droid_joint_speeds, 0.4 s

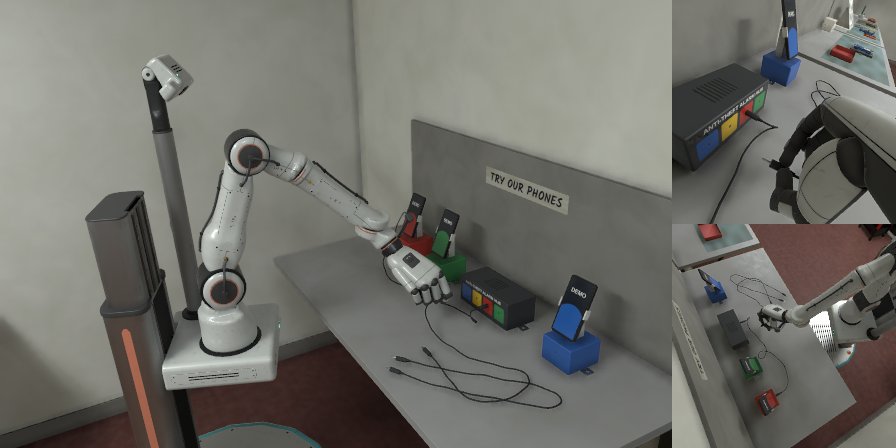R joints -16 12 122 -78 40 124, 646 56 855, 31 15 -94, 53 -85 3, 0, tips 23 54 153, 27 78 156, 9 64 89, -14 61 80, -31 59 72. Torso joints 419. Base. Camera 348 -1332 1697, 2 92 -38, 100 -5 -7

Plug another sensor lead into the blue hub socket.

[-0.20, 0.34, -0.42, 0.23, 0.59, 0.10, 1.00, 0.003, 0.000, 0.000, 0.000, 0.000, 0.000, 0.000, 0.000, 0.000, 0.000, 0.000, 0.000, 0.000, 0.000, 0.000, 0.000, 0.000, 0.000, 0.000]
